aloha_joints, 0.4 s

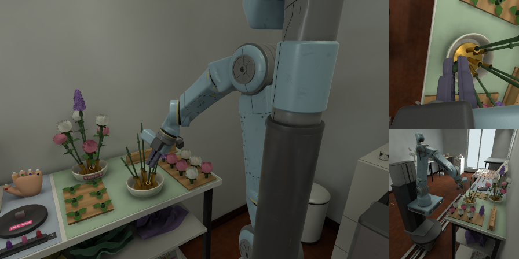R joints 13 7 16 119 23 54 -154, 470 96 157, 20 48 -86, 85 35 39, 5. Torso joints 356. Base. Camera -179 392 534, 76 -55 -35, -59 -81 0
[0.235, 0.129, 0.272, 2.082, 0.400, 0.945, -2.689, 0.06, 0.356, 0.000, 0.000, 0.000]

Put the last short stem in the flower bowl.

[0.234, 0.137, 0.272, 2.082, 0.405, 0.935, -2.690, 0.00, 0.356, 0.000, 0.000, 0.000]
